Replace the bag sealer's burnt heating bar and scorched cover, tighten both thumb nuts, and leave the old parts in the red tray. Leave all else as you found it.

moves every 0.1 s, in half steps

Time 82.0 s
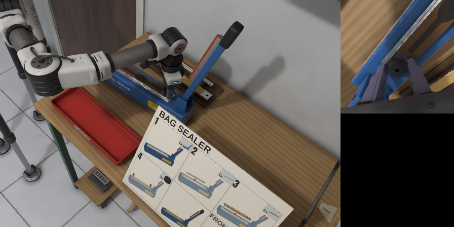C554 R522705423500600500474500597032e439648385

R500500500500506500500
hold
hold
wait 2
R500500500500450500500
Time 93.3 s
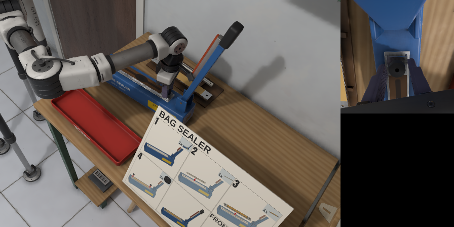C554 R522704423500600499449500414034e440650385

R500500500502630499500
R500500500502630499500
R500500500500628500500e502500501
R500500500500628500500
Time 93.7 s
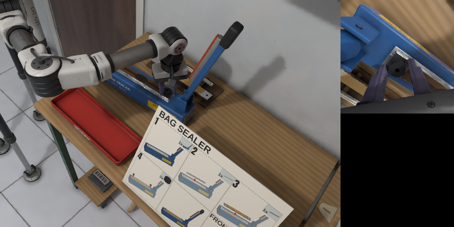C554 R522704423500600500401500486034e439649385

R500500500502630499500
R500498500502630499500
R500500500502630499500
R500500500500630500500
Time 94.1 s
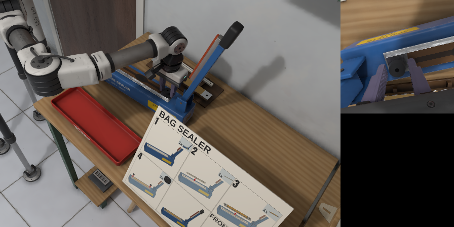C554 R522704423500600500427500569034e439648385

R500502500500622500466
R500500500500578500500
R500500500502532499500
hold
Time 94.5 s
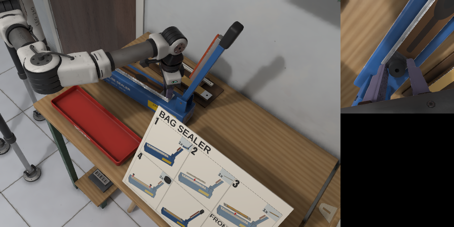C554 R522704423500600500476500597025e439646385

hold
R500500500500500500500
R500500500500492500500
R500500500500454500500
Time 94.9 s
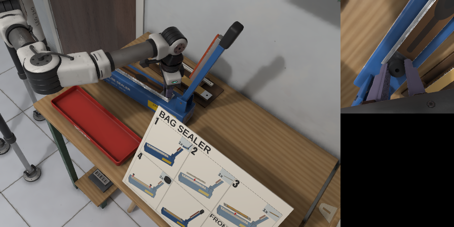C554 R522704423500600500473500596024e439646385

R500500500500412500500
R500500500498386501500
R500500500498382501500
R500500500498380501500
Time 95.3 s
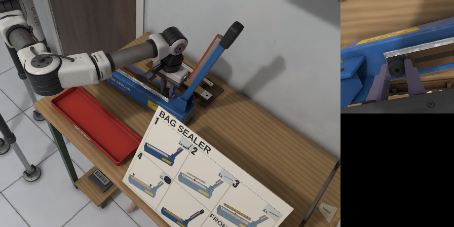C554 R522704423500600500414500550024e439648385

R500500500500380500500
R500500500498380501500
R500500500498382499500
R500498500499382498500e502510499
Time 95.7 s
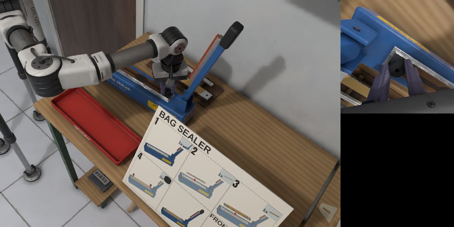C554 R522704423500600500404500470024e439649385

R500498500500380500500
R500496500500380500500
R500496500500380500500
R500496500499380498500
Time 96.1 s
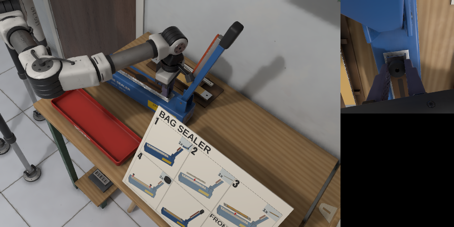C554 R522703423500600500458500409024e439650385

R500498500498388501500
R500500500498428501500
R501500502500470500500
hold
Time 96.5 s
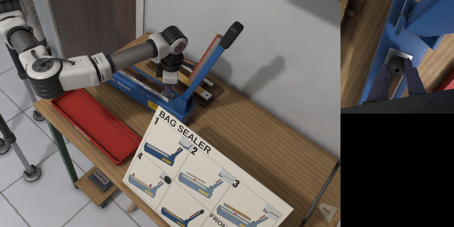C554 R522703423500600500499500400024e440650385

hold
R500488500
R498476499500502500500
R490466492500512500500
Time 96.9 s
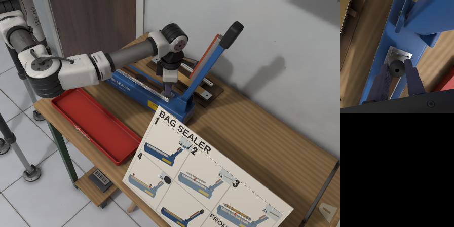C554 R522701423500600500498500400024e439649385

R476470486500526500500
R456494472500550500500
R437522463501568502500e437514463
R427544457501582502500
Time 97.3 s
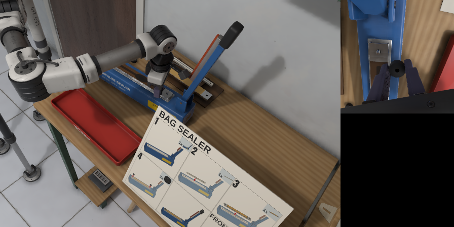C554 R512701417500600500462500408024e431648380

R425556457501586502500
R430566462500586500500
R437574471502582499500
R454574481502566499500
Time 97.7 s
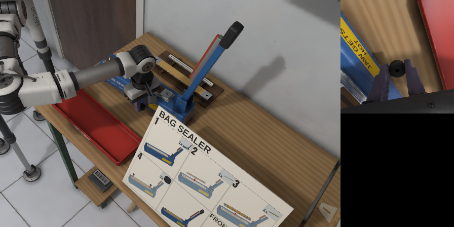C554 R498714410500600500417500444024e417654374

R468570490501546502500
R484560496500524500500
R493550498
R499538498
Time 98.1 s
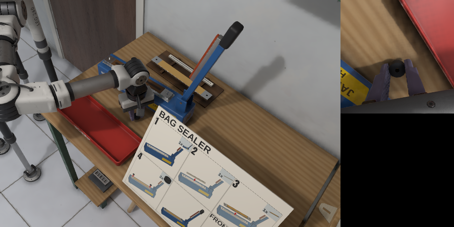C554 R496726409500600500410500457024e412660372

R500528500
R502518501
R500510500
hold
hold
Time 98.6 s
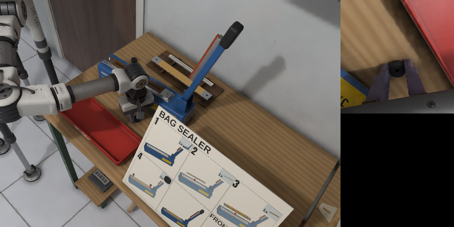C554 R496729409501600500410501457024e413662372

R500504500499500502513
Re502510501
R500504500500500500500
hold
